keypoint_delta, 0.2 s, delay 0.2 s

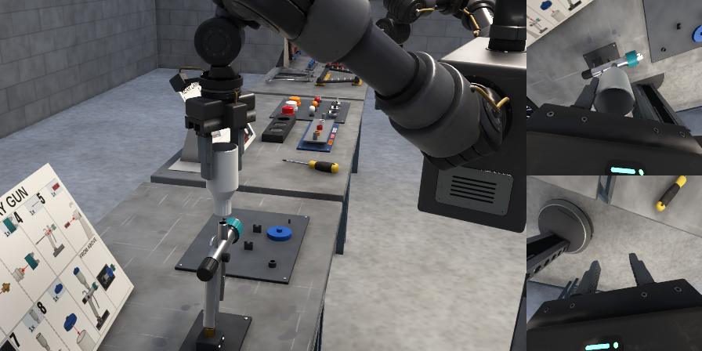R 343 378 1518, 0 100 0, -30 0 95, 52. L -63 323 872, 0 100 0, 71 0 71, 53. Base. Camera 624, 1 36 93, 100 -2 0

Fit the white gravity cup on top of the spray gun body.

R500500500 L500512500493500496507500504
